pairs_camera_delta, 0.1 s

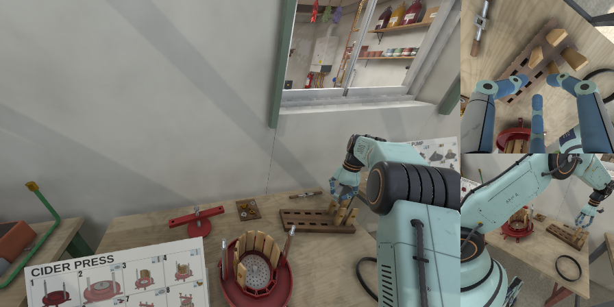R 476 187 710, -1 86 51, 22 50 -84, 32, tips 0 -24 147, 21 12 147, -20 12 146. Base. Camera 693, 0 -86 -50

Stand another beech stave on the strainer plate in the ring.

position x=+14 y=+5 z=+21 rotation rx=+0.0 ry=+10.6 rz=+5.6 grip=+1 thumb thumb_x=+0 thumb_y=-1 thumb_z=+0 index index_x=+0 index_y=+0 index_z=+0 middle middle_x=+0 middle_y=+0 middle_z=+0 | base forward=+0 left=+0 turn_left=+0.0
